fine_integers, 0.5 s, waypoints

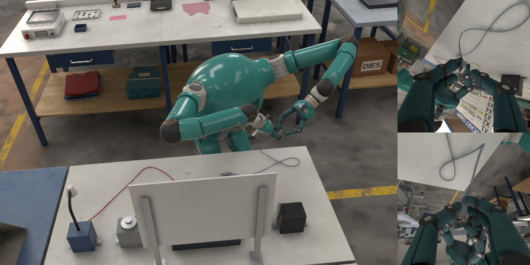R 401 -1 148, 1 65 -76, -100 1 0, 4, tips 0 -11 145, 12 10 147, -12 11 146. L 408 32 170, -8 -75 -66, 91 21 -36, 24, tips 0 21 145, 12 -20 146, -12 -20 146. Base. Camera 1350 -842 1207, -69 34 -64, 48 88 -5
40081,-68,14762,-17975,18164,6706,418,0,-1080,14479,1151,1008,14653,-1151,1089,14633,40800,3177,16968,14310,21160,-10293,2379,0,2125,14546,1151,-1965,14638,-1152,-1965,14638,0,0,0

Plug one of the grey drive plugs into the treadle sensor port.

40093,-66,14756,-17974,18162,6710,0,0,1696,12886,1151,-1290,13503,-1152,-1159,13481,40782,2827,16726,14283,21159,-10284,1534,0,1625,14546,1151,-1565,14638,-1152,-1564,14638,-5,-12,0
